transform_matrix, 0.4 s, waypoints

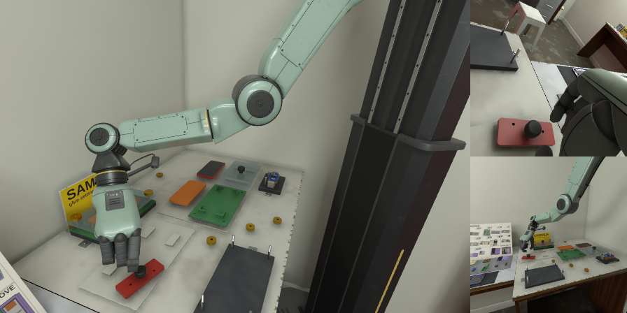R 555 69 62, 0 4 -100, -19 98 4, 22, tips 22 27 129, 23 85 130, 8 52 90, -13 49 80. Base. Camera 456 515 496, -23 -89 -40, -97 23 6
matrix: -0.981 -0.193 -0.004 0.555 -0.193 0.980 0.039 0.069 -0.004 0.039 -0.999 0.062; gripper: 0.022; thumb: 0.022 0.027 0.129; index: 0.023 0.085 0.130; middle: 0.008 0.052 0.090; ring: -0.013 0.049 0.080
base: 0.000 0.000 0.000

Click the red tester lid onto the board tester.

matrix: -0.980 -0.198 -0.011 0.540 -0.199 0.979 0.043 0.082 0.003 0.045 -0.999 0.031; index: 0.023 0.085 0.131; middle: 0.008 0.052 0.089
